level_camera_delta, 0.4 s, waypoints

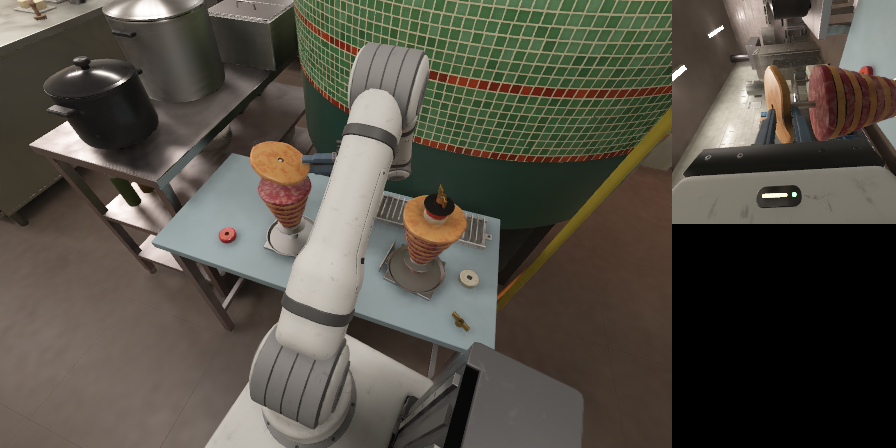R -72 515 619, -100 0 -1, 0 100 0, 22. Base. Head -61 50. Camera 1587, 0 77 64, 100 0 0

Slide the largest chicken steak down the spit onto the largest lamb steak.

R498485499500500500499 B500500500 E500500
